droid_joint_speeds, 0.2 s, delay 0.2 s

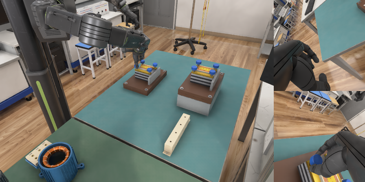R joints 90 52 -115 108 114 -38 -53, 435 -133 111, -1 0 -100, 0 100 0, 10, tips 12 24 105, 14 55 105, 5 38 59, -8 34 53, -17 33 48. L joints 102 82 -115 125 65 -44 30, 453 289 181, 0 0 -100, -93 38 0, 16, tips 14 -20 90, 14 -59 92, 5 -36 62, -8 -34 55, -18 -33 50. Torso joints 740. Base. Camera 354 -1074 617, 7 81 -58, 99 -11 -3

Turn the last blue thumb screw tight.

[0.00, -0.01, 0.00, -0.01, 0.01, 0.00, -0.01, 0.80, -0.004, -0.021, 0.004, -0.003, 0.016, 0.000, 0.000, 0.000, 0.000, 0.000, 0.000, 0.000, 0.000, 0.000, 0.000, 0.00, -0.01, 0.00, -0.01, 0.00, 0.00, 0.00, 0.81, 0.000, 0.000, 0.000, 0.000, 0.000, 0.000, 0.000, 0.000, 0.000, 0.000, 0.000, 0.000, 0.000, 0.000, 0.000, 0.000, 0.000, 0.000, 0.00]
